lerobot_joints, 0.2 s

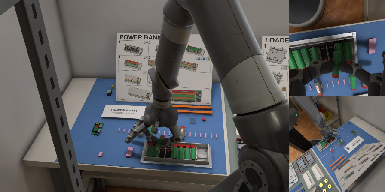R joints 9 37 -4 118 8 26 -64, 534 -87 52, 7 4 -100, 84 54 8, 11, tips 0 -19 158, 30 109 169, 0 15 161, -30 109 169. Torso joints 818. Base. Camera -150 449 860, 67 -47 -57, -60 -79 -5
{"j1.pos": 8.5, "j2.pos": 36.9, "j3.pos": -4.1, "j4.pos": 118.1, "j5.pos": 7.6, "j6.pos": 25.7, "j7.pos": -64.1, "grip.pos": 7, "thumb_x.pos": 0.0, "thumb_y.pos": -19.2, "thumb_z.pos": 158.2, "index_x.pos": 30.3, "index_y.pos": 109.4, "index_z.pos": 169.0, "middle_x.pos": 0.0, "middle_y.pos": 14.9, "middle_z.pos": 160.5, "ring_x.pos": -30.3, "ring_y.pos": 108.6, "ring_z.pos": 169.1, "t1.pos": 818.2, "forward.pos": 0.0, "left.pos": 0.0, "turn_left.pos": 0.0}

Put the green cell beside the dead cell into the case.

{"j1.pos": 11.3, "j2.pos": 37.3, "j3.pos": -1.4, "j4.pos": 118.8, "j5.pos": 4.4, "j6.pos": 25.3, "j7.pos": -71.1, "grip.pos": 0, "thumb_x.pos": 0.0, "thumb_y.pos": -16.3, "thumb_z.pos": 157.3, "index_x.pos": 30.3, "index_y.pos": 109.8, "index_z.pos": 168.5, "middle_x.pos": 0.0, "middle_y.pos": 11.4, "middle_z.pos": 158.3, "ring_x.pos": -30.3, "ring_y.pos": 108.3, "ring_z.pos": 169.3, "t1.pos": 818.2, "forward.pos": -0.1, "left.pos": 0.0, "turn_left.pos": 0.0}
